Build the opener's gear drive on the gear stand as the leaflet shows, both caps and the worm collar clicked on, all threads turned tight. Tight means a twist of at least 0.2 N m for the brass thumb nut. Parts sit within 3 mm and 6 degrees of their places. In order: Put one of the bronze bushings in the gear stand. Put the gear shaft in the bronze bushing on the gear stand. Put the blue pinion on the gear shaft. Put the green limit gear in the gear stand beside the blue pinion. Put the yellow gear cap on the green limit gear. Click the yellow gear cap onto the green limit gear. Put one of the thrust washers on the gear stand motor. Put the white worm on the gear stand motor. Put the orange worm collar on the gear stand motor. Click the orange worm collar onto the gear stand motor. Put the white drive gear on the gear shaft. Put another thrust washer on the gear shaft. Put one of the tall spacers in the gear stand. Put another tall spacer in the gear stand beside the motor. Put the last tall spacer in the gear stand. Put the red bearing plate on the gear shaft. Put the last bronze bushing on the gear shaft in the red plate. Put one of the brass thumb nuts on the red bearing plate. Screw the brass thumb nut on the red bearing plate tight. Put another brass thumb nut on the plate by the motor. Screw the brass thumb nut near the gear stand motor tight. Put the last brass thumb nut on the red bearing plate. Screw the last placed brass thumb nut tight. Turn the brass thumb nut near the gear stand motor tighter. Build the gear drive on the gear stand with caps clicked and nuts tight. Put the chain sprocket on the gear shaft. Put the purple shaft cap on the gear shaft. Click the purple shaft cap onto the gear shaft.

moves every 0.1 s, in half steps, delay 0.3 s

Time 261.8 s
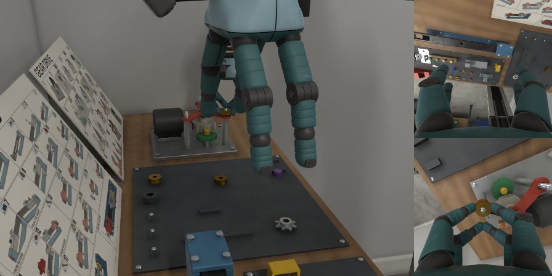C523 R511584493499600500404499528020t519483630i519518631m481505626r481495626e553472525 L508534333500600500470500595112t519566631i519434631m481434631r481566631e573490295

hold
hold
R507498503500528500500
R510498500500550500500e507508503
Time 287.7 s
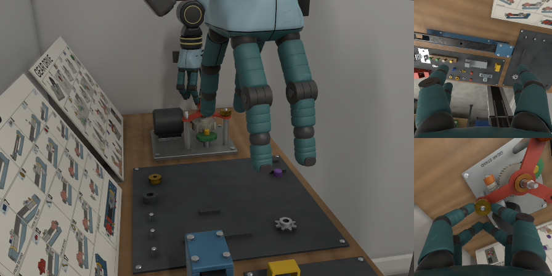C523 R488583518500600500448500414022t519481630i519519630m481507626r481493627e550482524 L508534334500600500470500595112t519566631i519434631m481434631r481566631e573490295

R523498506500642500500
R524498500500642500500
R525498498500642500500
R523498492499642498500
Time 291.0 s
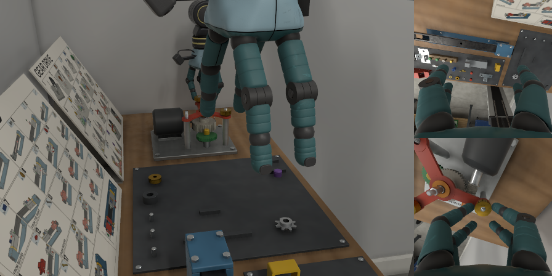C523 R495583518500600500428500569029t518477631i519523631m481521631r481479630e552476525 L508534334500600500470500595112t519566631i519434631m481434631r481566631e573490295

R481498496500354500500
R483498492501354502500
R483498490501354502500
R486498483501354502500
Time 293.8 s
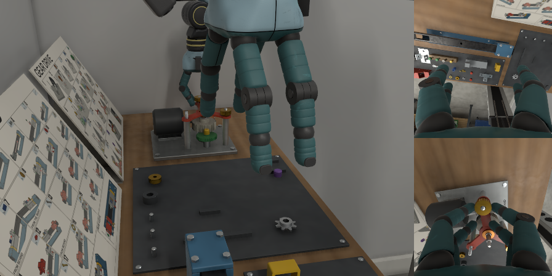C523 R492583510500600499600500499025t518480631i519521631m481518631r481481631e551480524 L508534334500600500470500595112t519566631i519434631m481434631r481566631e573490295

R486498507502618499500t500509497r500507497
R485498510502634499500t500508498i500488496m500499499r500502499
R487498513500640500500t500507498i500489496m500501500r500499500
R491498518500642500500
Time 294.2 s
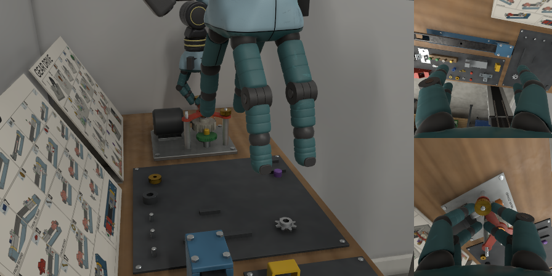C523 R490583511500600499589500454022t518481630i519519631m481507627r481492627e550482524 L508534334500600500470500595112t519566631i519434631m481434631r481566631e573490295

R495498521500642500500t500507498i500491497m500502501r500498501
R499496520500640500500
R505498521500640500500t501506498
R509498520500642500500
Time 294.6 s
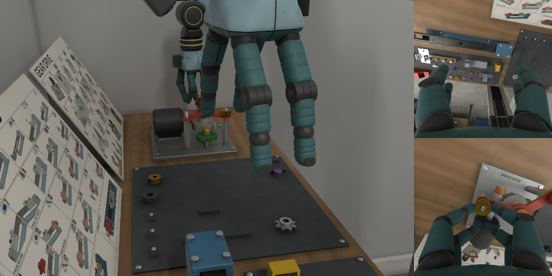C523 R488583514500600499527499404022t518481631i519519631m481508627r481491627e550483523 L508534334500600500470500595112t519566631i519434631m481434631r481566631e573490295

R512498518500642500500r500499500
R516496516500642500500
R521498513500642500500
R523498509500642500500t500508497i500489496m500499499r500502499
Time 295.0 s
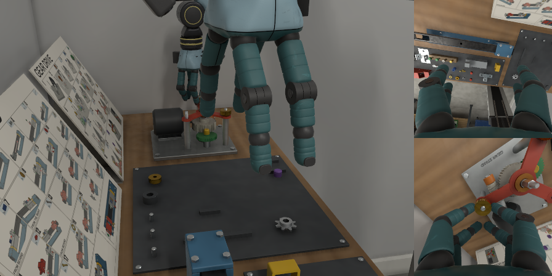C523 R488583518500600500448500415023t519481631i519519631m481509628r481490628e550482524 L508534334500600500470500595112t519566631i519434631m481434631r481566631e573490295

R525498505499642498500i500488496m500497499r500503499
R526498499499642498500t500509497i500487495r500504498
R524496496499642498500t500511497i500484495m500495498r500505498
R522496490500642500500
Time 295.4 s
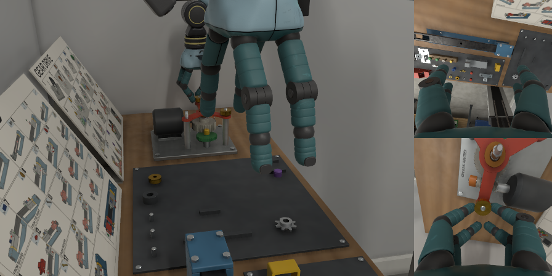C523 R491583520499600500402499480022t519481630i519519630m481508627r481491627e551479524 L508534334500600500470500595112t519566631i519434631m481434631r481566631e573490295

R523496487500642500500
R519498482500642500500t500510497i500486495m500498499r500502499
R515498480500642500500t500509497i500488495m500500501r500500501
R512498478500642500500t500507498i500489496m500502501r500498501
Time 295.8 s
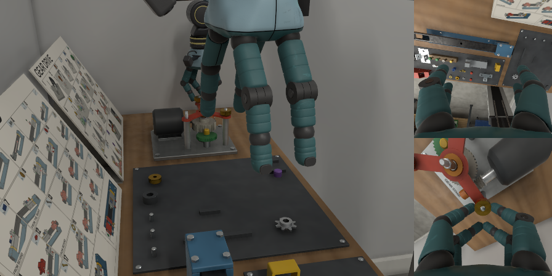C523 R495583519500600500419500558022t518481631i519519631m481506627r481493627e552476525 L508534334500600500470500595112t519566631i519434631m481434631r481566631e573490295

R506498477500642500500t501506498i500490497m500503501r500497501
R502498477500642500500t501505499i500491498m500503501r500497501
R499498477500642500500i500492498m500503501r500497501
R493498478500642500500
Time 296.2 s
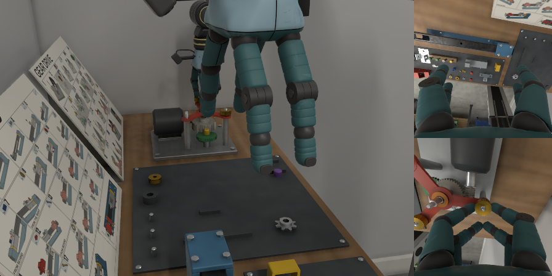C523 R497583516500600500488500599022t518481631i519520631m481508628r481492628e552475525 L508534334500600500470500595112t519566631i519434631m481434631r481566631e573490295

R489498481498634501500
R491498487498596501500
R497498492500552500500t500505499m500501501r500499501
Rt500504499i500493498m500502501r500498501
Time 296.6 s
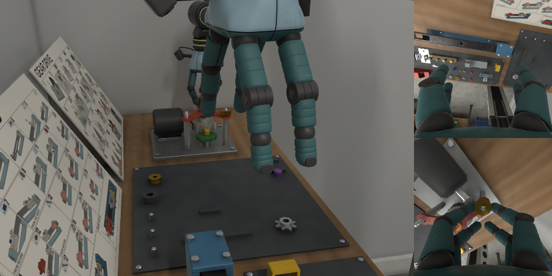C523 R496583512500600500570500572023t519481631i519520631m481510628r481489628e551477525 L508534334500600500470500595112t519566631i519434631m481434631r481566631e573490295

Rt500503499i500494498m500503501r500497501
hold
Ri500495499m500503501r500497501
R504498499500492500500t500501499i500497499m500501500r500499500
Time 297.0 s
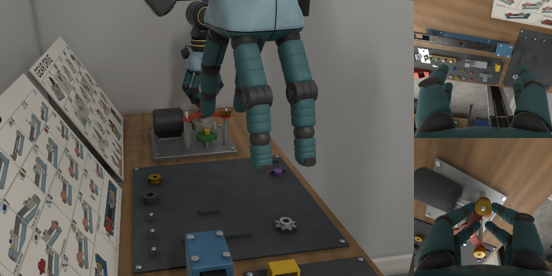C523 R495583511500600500579500561023t519481631i519520631m481513629r481487629e551477524 L508534334500600500470500595112t519566631i519434631m481434631r481566631e573490295

R506498501500476500500t500500501i500499500m500499500r500501500
R509498506500446500500t500498500i500502500m500501500r500499500
R511498512500408500500t500496500i500504500m500503500r500497500
R511498517500378500500
R509498520499362503500t500498500i500502500m500505500r500495500
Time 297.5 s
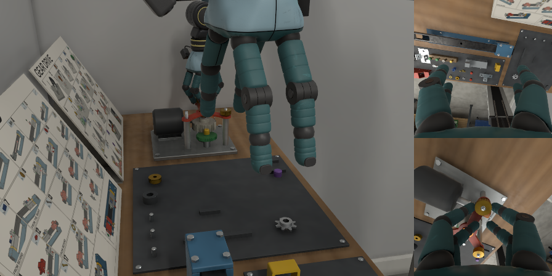C523 R495583511500600500574500567025t519480631i519521631m481513630r481486630e551477525 L508534334500600500470500595112t519566631i519434631m481434631r481566631e573490295

R507498522499356503500i500499500m500506501r500495501
R503498522500354500500i500499500m500506501r500495501
R497498521500352500500r500496501
R492498520500352500500
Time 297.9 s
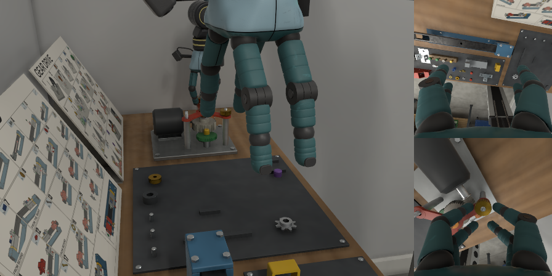C523 R497583514500600500515500599031t519477631i519524631m481517630r481482630e552475525 L508534334500600500470500595112t519566631i519434631m481434631r481566631e573490295

R487498516501352502500
R483498514501354502500
R481498508500354500500
R481498503500354500500
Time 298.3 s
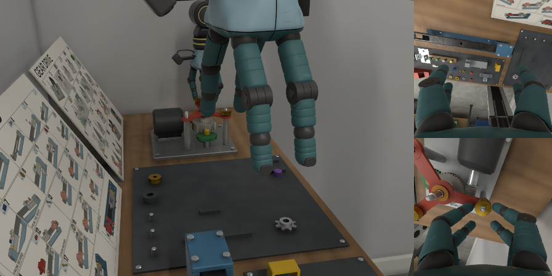C523 R496583518500600500435500576030t519477631i519523631m481522631r481478631e552476525 L508534334500600500470500595112t519566631i519434631m481434631r481566631e573490295

R480498499500352500500
R481498493501352502500
R482498491501352502500
R483498485501354502500
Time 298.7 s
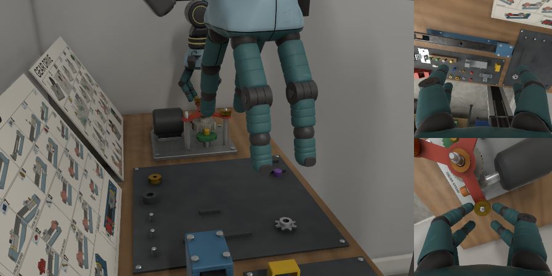C523 R492583520500600500400500502030t519477631i519523631m481522631r481478631e551479524 L508534334500600500470500595112t519566631i519434631m481434631r481566631e573490295

R488498482500354500500
R491498480500354500500
R496498476500352500500
R500498476501352502500
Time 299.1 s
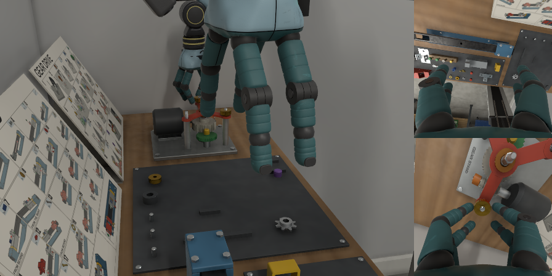C523 R489583518500600500433500426030t519477631i519523631m481522631r481478631e550483524 L508534334500600500470500595112t519566631i519434631m481434631r481566631e573490295

R506498477501352502500
R510498476500354500500
R515498480500354500500
R519498482500354500500
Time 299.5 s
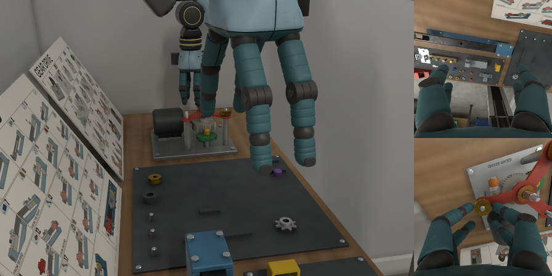C523 R488583514500600500512500401030t519477631i519523631m481522631r481478631e550484523 L508534334500600500470500595112t519566631i519434631m481434631r481566631e573490295

R523498487500354500500
R525498490500354500500
R522498493500378500500
R514498495498424501500
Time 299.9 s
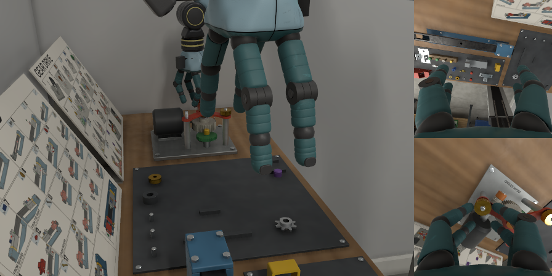C523 R490583511500600500583500444030t519477631i519523631m481522631r481478631e550482524 L508534334500600500470500595112t519566631i519434631m481434631r481566631e573490295

hold
hold
hold
hold
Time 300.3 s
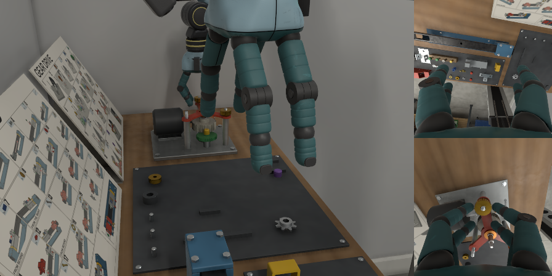C523 R492583510500600500600500503030t519477631i519523631m481522631r481478631e551480524 L508534334500600500470500595112t519566631i519434631m481434631r481566631e573490295

Rt500505500i500495500m500496501r500504501
R502498499500504500500
R502498499500510500500t500502499i500496499m500498499r500503499
R499498498500520500500t500505498i500491497m500493497r500508497
R497498499500542500500t500509497i500485495m500487495r500513495
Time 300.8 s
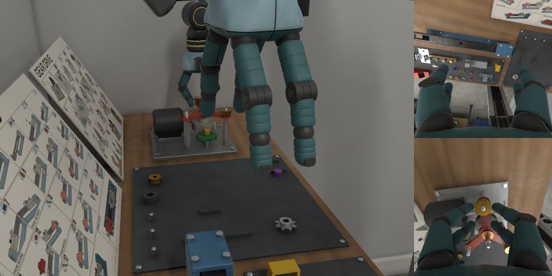C523 R492583510500600499600500505027t519479631i519522631m481521631r481479631e551480524 L508534334500600500470500595112t519566631i519434631m481434631r481566631e573490295

R493498500500564500500t500511497i500484494m500486495r500514495
R488496503500594500500t500511497i500483494m500489496r500511496
R486496507502618499500
R485498510502634499500t500510497i500485495m500498500r500502500
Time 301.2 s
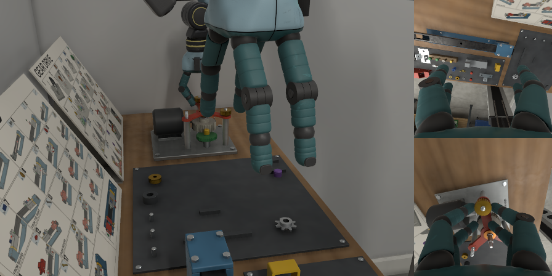C523 R492583510500600499599500490022t519481631i519519631m481512628r481488628e551481524 L508534334500600500470500595112t519566631i519434631m481434631r481566631e573490295

R487498513500640500500t500508498i500487496m500500501r500499501
R490496517500640500500t500507498i500489496m500502501r500497501
R493496519500642500500t500506498i500491497m500503501r500496501
R499498520500642500500t500504499i500493498m500505502r500495502
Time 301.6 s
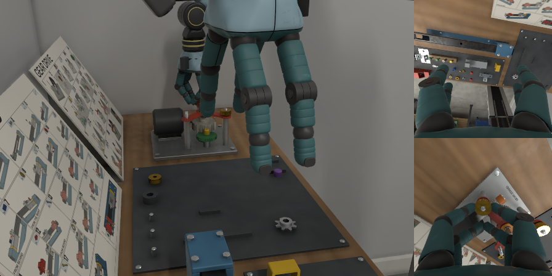C523 R489584512500600500564499423022t518481631i519519631m481507627r481493627e550483524 L508534334500600500470500595112t519566631i519434631m481434631r481566631e573490295

R505498521500642500500i500494499m500505502r500495502
R508498519500642500500i500493498r500497501
R512498518500642500500t500505499i500492498m500501500r500499500
R516498516502642499500
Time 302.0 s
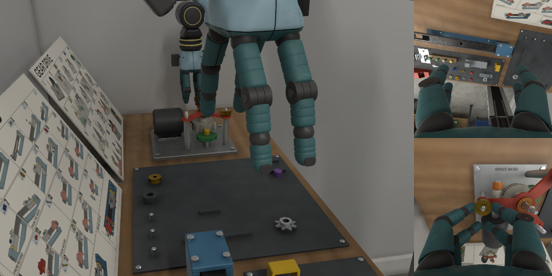C523 R488584515500600499497499400023t518481631i519520631m481510628r481489628e550484524 L508534334500600500470500595112t519566631i519434631m481434631r481566631e573490295

R519498514500642500500t500506498m500499499r500501499
R523498509500642500500r500501500
R523498506500642500500
R524498500499642498500t501507498i500490497m500498500r500502500
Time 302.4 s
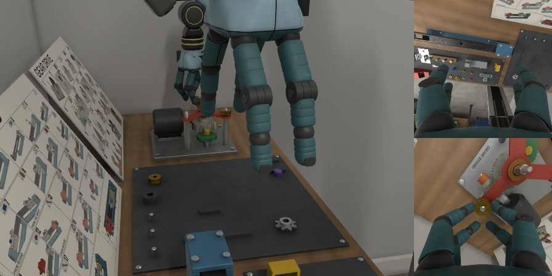C523 R490584519500600500418500442023t518480631i519519631m481512629r481488629e551482524 L508534334500600500470500595112t519566631i519434631m481434631r481566631e573490295

R524498496499642498500t501508498i500489496m500497499r500503499
R523498492500642500500r500503499
R523498487500642500500t500507498
R519498482500642500500t500506498i499491497m500501500r500499500
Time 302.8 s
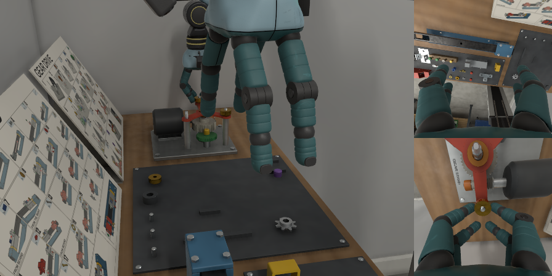C523 R493584520500600500401500510023t518481631i519519631m481511628r481489629e551478524 L508534334500600500470500595112t519566631i519434631m481434631r481566631e573490295

R515498480500642500500i499492498m500503501r500498501
R512498478500642500500t500505499i499493498r500497501
R509498477500642500500i499492498
R503498476500642500500i499491497m500500501r500499500
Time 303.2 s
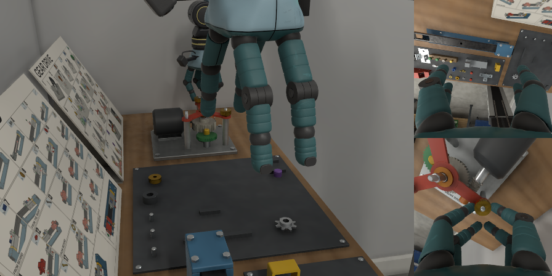C523 R496584517500600500448500586023t518481631i519520631m481510628r481490628e551475525 L508534334500600500470500595112t519566631i519434631m481434631r481566631e573490295

R499498477500642500500i499491497
R493498478500642500500i499491497m500500501
R491498480500634500500i499492498m500501501r500499501
R493498486500596500500t500504499i499494498m500503500r500498501
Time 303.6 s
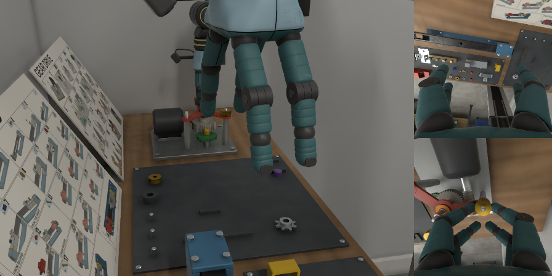C523 R497584514500600500518500598023t518481631i519520631m481512629r481488629e551476525 L508534334500600500469500595112t519566631i519434631m481434631r481566631e573490295

R497498492500552500500t500503499i499495498m500503500r500497501
Rt500502500i499495499m500504501r500496501
Ri499496499
Rt501504499i499492498m500499500r500501500
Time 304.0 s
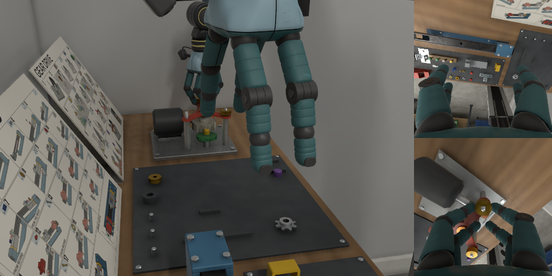C523 R495584511500600500576500565023t518481631i519520631m481513630r481487629e551477524 L508534334500600500470500595112t519566631i519434631m481434631r481566631e573490295

Ri499491497
R504498499500492500500t500502499i499496499m500499499r500501499
R506498501500478500500t499500500i500501500m500501500r500499500
R509498506501446502500t499497500i500503500m500504500r500496500
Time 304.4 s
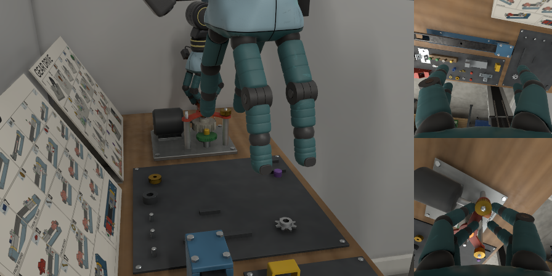C523 R495584511500600500579500561023t518481631i519520631m481515630r481485630e551478524 L508534334500600500470500595112t519566631i519434631m481434631r481566631e573490295

R512498511501408502500t500495500i500505500m500506501r500494501
R511498517501376502500t500496500
R509498520500360500500i500501500m500504501r500496501
R506498523500354500500i500499500m500504501r500496501
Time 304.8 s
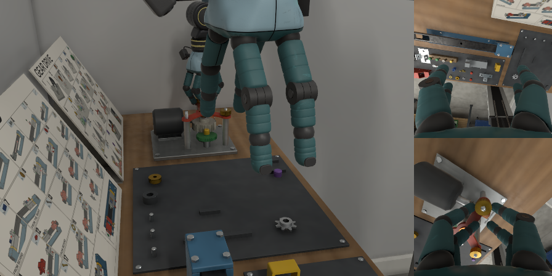C523 R496584512500600500566500575027t518479631i519522631m481516630r481484630e551476524 L508534334500600500470500595112t519566631i519434631m481434631r481566631e573490295

R503500522500352500500t500501500
R496500522500352500500m500502500
R492500520500350500500r500499500
R487500516500350500500
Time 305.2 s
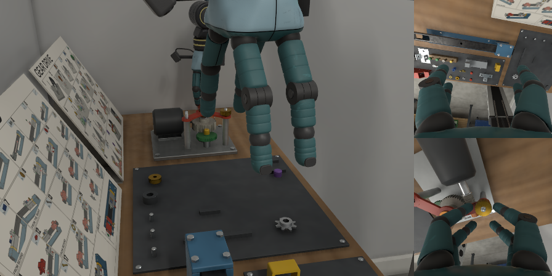C523 R497584515500600500493500600032t518476631i519524631m481521631r481479631e551475525 L508534334500600500470500595112t519566631i519434631m481434631r481566631e573490295

R485498513501350502500
R482498510501352502500
R479498505501352502500
R480498499500352500500m500501500r500499500
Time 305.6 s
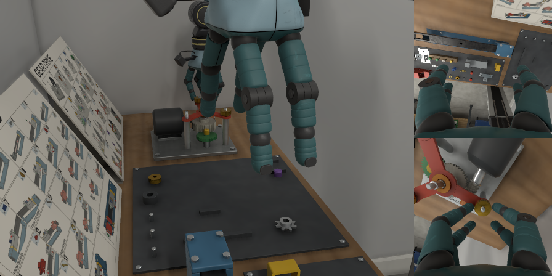C523 R495584519500600500419500559031t518477631i519524631m481522631r481478631e551477524 L508534334500600500470500595112t519566631i519434631m481434631r481566631e573490295

R480498492500350500500
R481498489501350502500
R483498485501350502500
R488498482501352502500
